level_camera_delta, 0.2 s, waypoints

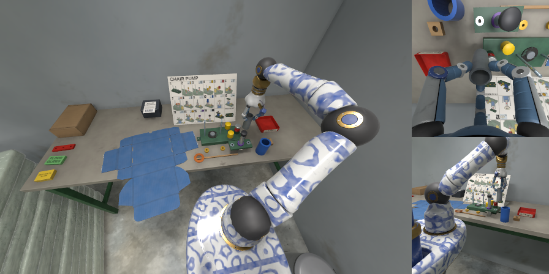R 228 496 532, 0 100 1, -92 -1 39, 34, tips 0 -24 146, 21 12 146, -22 13 146. Base. Head -10 51. Camera 678, 0 78 62, 100 0 0

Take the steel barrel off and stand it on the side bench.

R540530500500500500486t500516493i480490490m520488490 B500500500 E499499
